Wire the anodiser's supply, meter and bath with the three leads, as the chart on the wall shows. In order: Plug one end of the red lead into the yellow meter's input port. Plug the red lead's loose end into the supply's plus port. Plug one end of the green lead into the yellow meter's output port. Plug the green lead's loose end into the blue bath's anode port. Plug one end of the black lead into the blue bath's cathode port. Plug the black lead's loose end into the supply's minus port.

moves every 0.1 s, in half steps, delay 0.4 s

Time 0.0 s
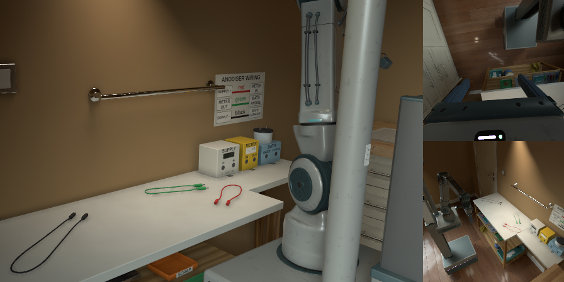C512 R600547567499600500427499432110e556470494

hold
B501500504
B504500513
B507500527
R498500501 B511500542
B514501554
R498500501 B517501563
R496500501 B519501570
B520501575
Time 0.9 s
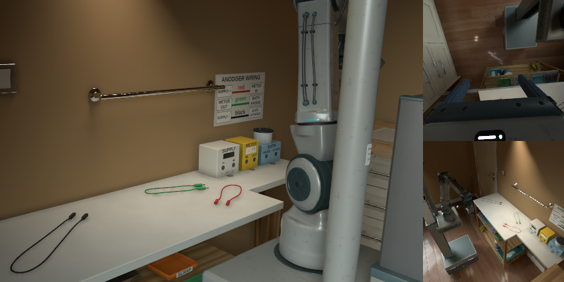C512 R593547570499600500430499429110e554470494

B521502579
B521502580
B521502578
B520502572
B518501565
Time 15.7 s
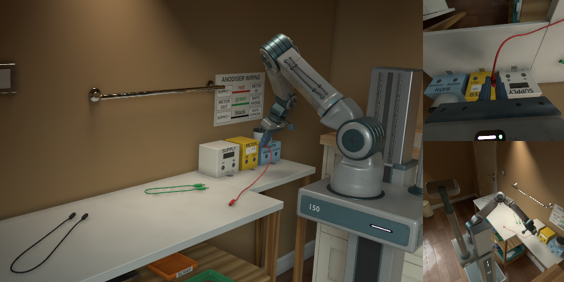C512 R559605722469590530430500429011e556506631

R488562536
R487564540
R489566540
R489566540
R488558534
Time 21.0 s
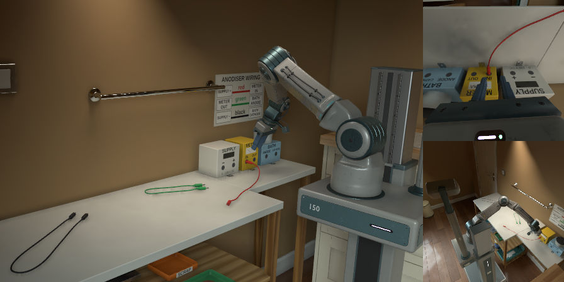C512 R554609730466590527439500421030e556515639

R471494382498434499500e499466458
R471494382498434499500
R471496382498434499500
R470494384498436499500
R470496384499436498500
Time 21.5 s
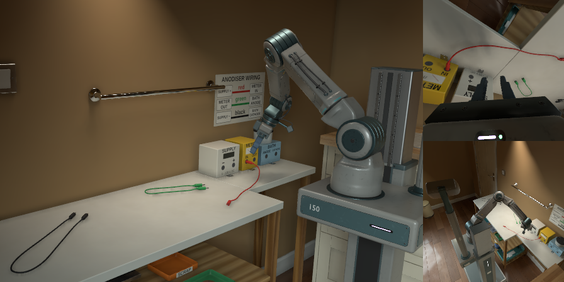C512 R546607700457590504490500401030e558501628

R470498386500436500500
R468510391500436500500e487490459
R465526403498436499500
R458550420499436498500
R454570435498438499500
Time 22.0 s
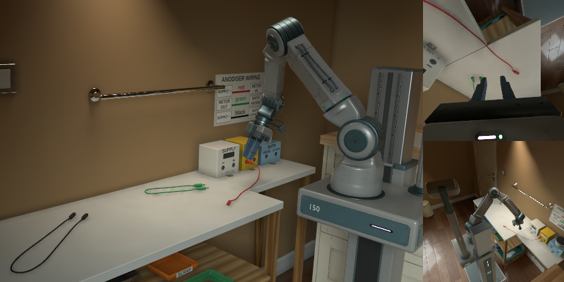C512 R538605670463591480547500412030e558493616

R458572449500448500500
R469556464500462500500
R481532480500476500500
R492514492
hold
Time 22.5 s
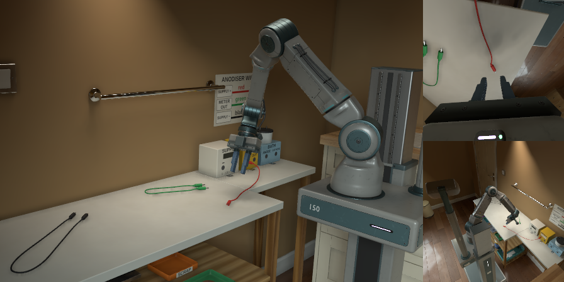C512 R528615646480591463588499452030e551496610

hold
R500526492500496500500e487516501
R499552483500492500500e476532506
R497562482500492500500e474536509
R497552489501496502500e480530511
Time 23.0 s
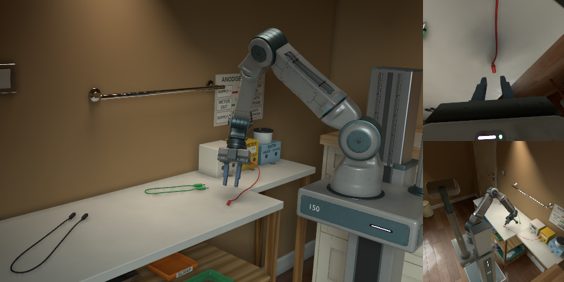C512 R523623641488591459595499470030e545502611

R500542494
R499532496
R499518498
hold
hold
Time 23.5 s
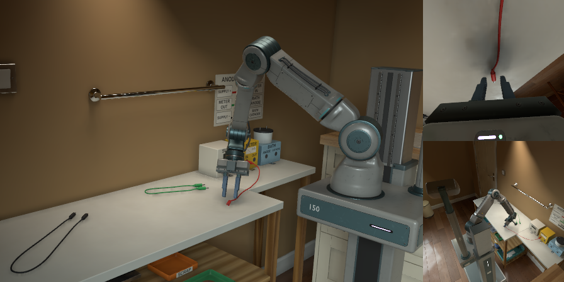C512 R522634638489591459597500474030e540509613

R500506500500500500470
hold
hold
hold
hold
